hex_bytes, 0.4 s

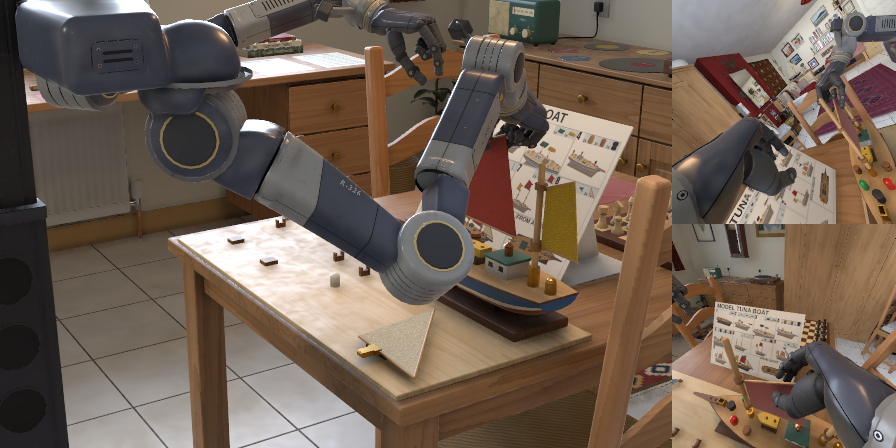R 240 368 1467, -25 80 54, 85 -8 52, 17, tips 15 30 124, 23 63 125, 6 63 125, -10 41 65, -21 39 60. L 158 304 1695, 42 87 -28, -72 50 48, 10, tips 15 -29 124, 15 -64 125, 6 -43 74, -10 -40 66, -21 -39 60. Base. Camera 651, 0 32 95, 100 1 0

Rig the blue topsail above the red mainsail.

8078086E3800800800D1D8008008008008008008008008008017F4809800800800887A28887748795650E5E800800800800800800800800800800800800800800800800800800
